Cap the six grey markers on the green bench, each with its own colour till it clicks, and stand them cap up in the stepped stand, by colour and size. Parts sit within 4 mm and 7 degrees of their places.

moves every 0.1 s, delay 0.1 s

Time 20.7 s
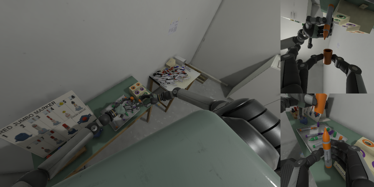C555 R503679353406533497492488599015t500483643i523516646m500516646r477516646e603609299 L485655346572508569431518570017t500519644i523422645m500485646r477422645e399622232

R509508504482504509500 L535510524500502500500
R504508501488502506500 L526511515500501500500
R501507499493501503500 L517509507
R500503499 L507505502
R499499498500500500500 L501501499
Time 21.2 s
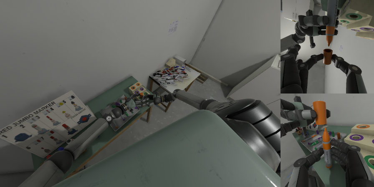C555 R508684355401517497499517599015t500483643i523516646m500516646r477516646e594613303 L501661357574508567433518572017t500519644i523422645m500485646r477422645e414625246

R500499498
L500499498
hold
hold
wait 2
R498499498 L498499498
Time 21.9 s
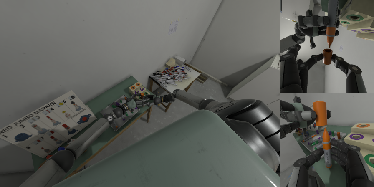C555 R508684355401517496499517599015t500483643i523516646m500516646r477516646e594613304 L502662358574508567433518572017t500519644i523422645m500485646r477422645e415625246

L497499498
R498498498
R499498498
hold
hold
R500500499 L501501500501501501500
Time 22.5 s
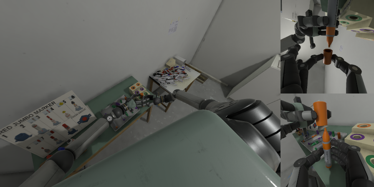C555 R508684355401517496499517599015t500483643i523516646m500516646r477516646e594613303 L502662357574508567433518572017t500519644i523422645m500485646r477422645e415625246

R500502498 L502504502501501502500
R500503498 L502503502
L501502501
R499500498 L501501500
R499499498 L500502499
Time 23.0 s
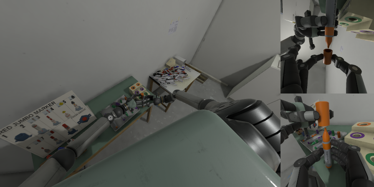C555 R508685355401517497499517599015t500483643i523516646m500516646r477516646e593614304 L502664359575509566433516573017t500519644i523422645m500485646r477422645e416624248

Rt500524488m500486495r500484493 L500504498
L500507497
L501509497
L501512496
L500513496
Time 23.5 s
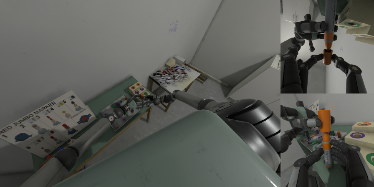C555 R508685355401517496499517599015t500483643i523516646m500516646r477516646e593614304 L503667358575509566433516573017t500519644i523422645m500485646r477422645e418625248

L500513496
L501511496
L501510497
L500509497500500501500
L499509496
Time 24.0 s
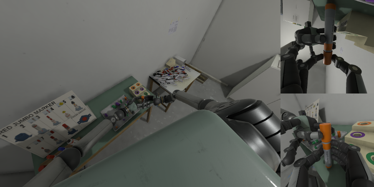C555 R508686355402517496499517598015t500483643i523516646m500516646r477516646e593614304 L504673357575508566434516573017t500519644i523422645m500484646r477422645e422626249

L499508496
hold
hold
R499497499 L499510495
R499499499 L499512494
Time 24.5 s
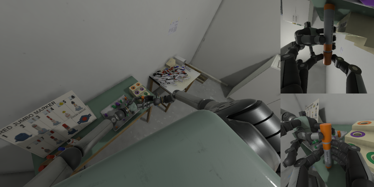C555 R508686355402517496499518598015t500483643i523516646m500516646r477516646e593614304 L504674357575507566433515573017t500519644i523422645m500484646r477422645e422626249

L499513494m500539476
L500513494
hold
L499513495
hold
hold
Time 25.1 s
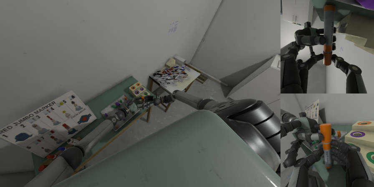C555 R508686355401517497499517599015t500483643i523516646m500516646r477516646e592614305 L504674358574507566433515573017t500519644i523422645m500484646r477422645e423626250

L498506495
L498500496
L498496498
L499494498
L499495498
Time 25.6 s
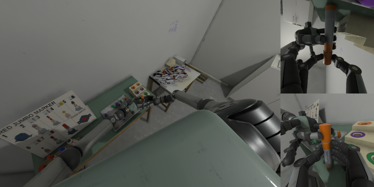C555 R508686355401516496499517599015t500483643i523516646m500516646r477516646e592614304 L503673357574509566433516573017t500519644i523422645m500484646r477422645e421626248

hold
hold
L500497499
Lt500480491m500531484
Lt500493498m500511496
Lt500501500m500500501
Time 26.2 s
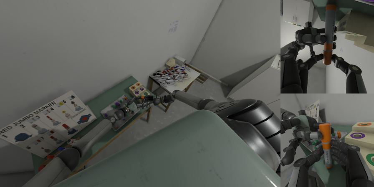C555 R508685355401516496499517599015t500483643i523516646m500516646r477516646e592614304 L503672357574509566433516573017t500519644i523422645m500484646r477422645e420626248

Lm500499500
hold
Lt500500499m500500499
Lt500502499m500498499
Lt500503499m500497499
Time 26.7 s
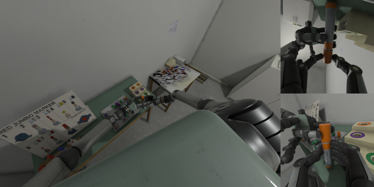C555 R508686355401516497499517599015t500483643i523516646m500516646r477516646e592614304 L503672357574509566433515573022t500521644i523422645m500482646r477422645e420626248

Lt500503500
Lt500501500i500498499m500498500r500498499
R500497499 L498499497t500501501i500488494m500497501r500488494
R504489503 L492494493i500483491r500483491
R510480508501501500500 L485489489499499500500i500486492r500486492
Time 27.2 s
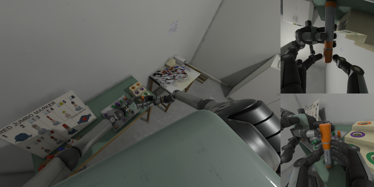C555 R508686355401517496499517599015t500483643i523516646m500516646r477516646e593614304 L503672357574509566433515573027t500524644i523419643m500479646r477419643e420626248

R514468517502503501500t500524489i500484493 L478488488496496503500i500488491r500488491
R514460525502505501500 L473488491492493507500i500492494r500492494
R504456532503506501500 L469492499487490510500i500493494r500493494
R490458534504507502500 L467498506484487512500m500499500
R478462535505508502500 L465503512483484513500i500497498r500497498
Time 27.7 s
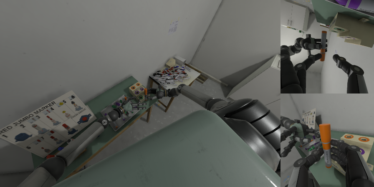C555 R513669367401516503506514599015t500483644i523516646m500516646r477516646e600609303 L491667354566524571425517564030t500525644i523400632m500477646r477400632e407624240

R469468532505508501500 L466507514483484514500
R462475530505509501500 L466510516483483514500t500501500
R457483529505510502500e474513506 L468512517483482514500
R458498526505509502500e469513508 L472518516484483514500
R463512520504508501500 L477520515486484513500i500498498r500498498
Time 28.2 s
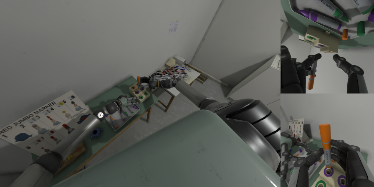C555 R496654386403512520521505598015t500483644i523516646m500516646r477516646e593614304 L472673362532561573406511532031t500525644i523399631m500476646r477399631e405621245

R476520511503506500500 L486520509490488510500
R489520503502504500500 L493516503494493506500
R497512499 L497510499497496503500
hold
hold
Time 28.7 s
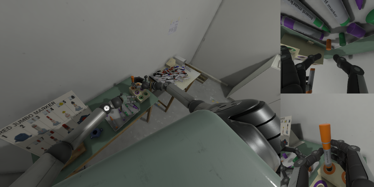C555 R485662392405510529530501595015t500483644i523516646m500516646r477516646e581619305 L464682366508575565401500512031t500525644i523399631m500476646r477399631e413620253

hold
hold
hold
hold
L500499498
R499501499 L500502500t500497500i500498498m500502500r500498498
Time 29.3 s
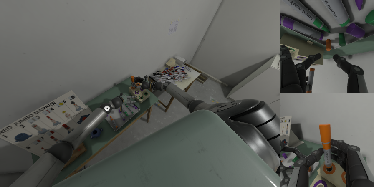C555 R485662392405510530530501595015t500483644i523516646m500516646r477516646e581619306 L464682366508575565401500512031t500525644i523399631m500476646r477399631e413620253

R497505500501500499500 L499506504t500494499i500499499m500510498r500499499
R497508500 L499509506t500500501i500498498m500501500r500498498
R498509500m500487496r500484493 L499510506t500498500i500498498m500504499r500498498
R499508499 L499508503t500500501i500497497m500497501r500497497
R500507499
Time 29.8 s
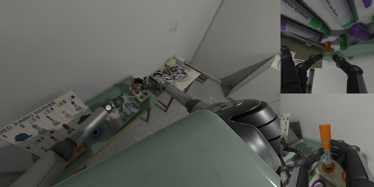C555 R484666392405510530530500595015t500483644i523516646m500516646r477516646e579619307 L464687369508575565401500512024t500523645i523400632m500481646r477400632e415620255

R500505498
Li500496496r500496496
hold
R500499499 Lr500497498
hold
hold
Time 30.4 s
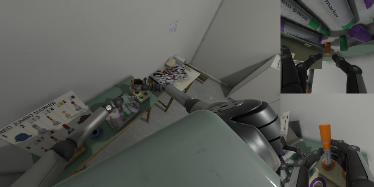C555 R485668393405510530530500595015t500483644i523516646m500516646r477516646e577619308 L464687369508575565401500512026t500522645i523400631m500479646r477399631e416620256

R499503498 L499504501499500500500
R499508498 L499509502
R500510499 L500509502
R500509499 L500507501
R500507498 L500504500
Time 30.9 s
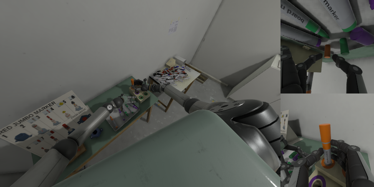C555 R485671393405510530530500595015t500483644i523516646m500516646r477516646e575619309 L464691370508576565401500512026t500522645i523400631m500479646r477398629e418619257

R500504498 L500502499
R499501498 L500501499
R499500499
hold
hold
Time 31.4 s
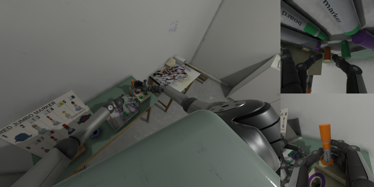C555 R485674393405510530530500595015t500483644i523516646m500516646r477516646e574619310 L464692371508576565401500512026t500522645i523400631m500479646r477397629e419619258

Rt500519492i500488495m500490497r500488496 Lt500498500i500498498m500501500
Rt500507498i500496499m500497499r500496499 Lt500494500m500505500
Rt500499500i500501500m500501500r500501500 Lm500508500
Lt500494500i500497497m500510500
Ri500501500m500501500r500501500 Lt500494500m500505500
Rt500500499m500501500r500501500 Lt500494498i500497497m500507497
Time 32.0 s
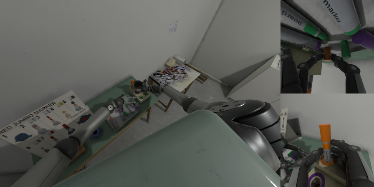C555 R485674393405510530530500595019t500481644i523517646m500517647r477517646e573619310 L464692371508576565401500512015t500518645i523401632m500485647r477397629e419619258

Rt500498500i500503500m500503500r500503500 Lt500484492i500499499m500523488r500505504
Rt500497500 Lt500475486i500502502m500536477r500506505
Rt500497500 Lt500473485i500505504m500539475r500506505
Rt500498500i500502500m500503500 Lt500473485i500506504m500540474r500506505
R501498497r500502500 L500497498t500474486i500506504r500506505
